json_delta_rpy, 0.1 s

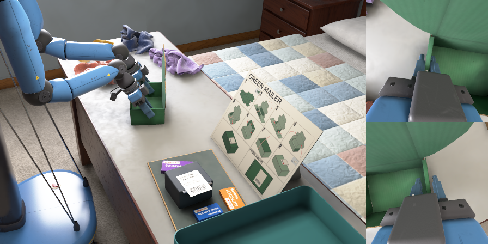R 511 -100 59, 50 -16 -85, -21 -98 6, 30. L 561 104 42, 54 -5 -84, -22 -97 -9, 15. Base. Camera 190 -1535 1022, 25 78 -57, 95 -30 1

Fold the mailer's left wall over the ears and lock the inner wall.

{"right": {"position": {"x": -3.2, "y": 0.7, "z": 15.3}}, "left": {"position": {"x": -1.0, "y": 0.4, "z": 8.3}, "rotation": {"roll": -0.9, "pitch": 0.4, "yaw": 0.1}, "grip": 0.31}}
